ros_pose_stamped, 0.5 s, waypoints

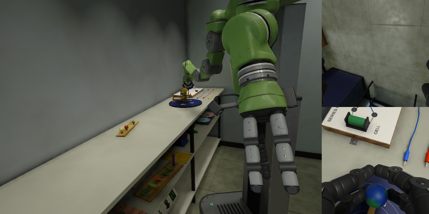R 133 -885 140, -10 -58 -81, -98 18 0, 0, tips 18 -7 146, 18 6 146, -18 22 146, -18 -20 146. L 293 674 247, 4 50 -87, -54 -72 -44, 126, tips 18 74 147, 18 -74 147, -18 -74 147, -18 74 147. Base. Camera 470 925 437, -3 -97 -25, -100 5 -7
right_pose: {position: {x: 0.1329, y: -0.8850, z: 0.1402}, orientation: {x: 0.609, y: -0.730, z: 0.198, w: 0.237}}
right_gripper: {position: 0.0000}
right_thumb: {thumb_x: 0.0184, thumb_y: -0.0074, thumb_z: 0.1458}
right_index: {index_x: 0.0184, index_y: 0.0058, index_z: 0.1459}
right_middle: {middle_x: -0.0184, middle_y: 0.0218, middle_z: 0.1463}
right_ring: {ring_x: -0.0184, ring_y: -0.0199, ring_z: 0.1463}
left_pose: {position: {x: 0.2925, y: 0.6736, z: 0.2470}, orientation: {x: -0.926, y: 0.277, z: 0.054, w: 0.252}}
left_gripper: {position: 0.1261}
left_thumb: {thumb_x: 0.0184, thumb_y: 0.0740, thumb_z: 0.1466}
left_index: {index_x: 0.0184, index_y: -0.0741, index_z: 0.1465}
left_middle: {middle_x: -0.0184, middle_y: -0.0741, middle_z: 0.1465}
left_ring: {ring_x: -0.0184, ring_y: 0.0741, ring_z: 0.1465}
base: {forward: 0.0000, left: 0.0000, turn_left: 0.000}

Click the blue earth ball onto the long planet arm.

right_pose: {position: {x: 0.1330, y: -0.8851, z: 0.1328}, orientation: {x: 0.609, y: -0.730, z: 0.198, w: 0.237}}
right_thumb: {thumb_x: 0.0184, thumb_y: -0.0057, thumb_z: 0.1451}
right_index: {index_x: 0.0184, index_y: 0.0027, index_z: 0.1445}
right_middle: {middle_x: -0.0184, middle_y: 0.0166, middle_z: 0.1449}
right_ring: {ring_x: -0.0184, ring_y: -0.0146, ring_z: 0.1447}
left_pose: {position: {x: 0.2926, y: 0.6735, z: 0.2471}, orientation: {x: -0.926, y: 0.277, z: 0.054, w: 0.251}}
